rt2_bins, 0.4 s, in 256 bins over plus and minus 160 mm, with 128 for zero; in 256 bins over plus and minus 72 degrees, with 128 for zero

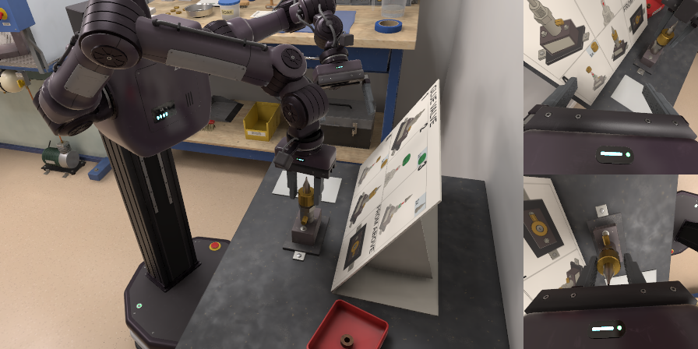R 525 18 112, -1 1 -100, -96 -28 0, 43. L 469 251 182, 57 -42 -70, -60 -80 0, 110. Base. Camera 937 -513 670, -57 56 -60, 74 67 -7

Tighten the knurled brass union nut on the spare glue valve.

0 128 128 127 128 128 128 255 128 128 128 128 128 128 1 128 128 128
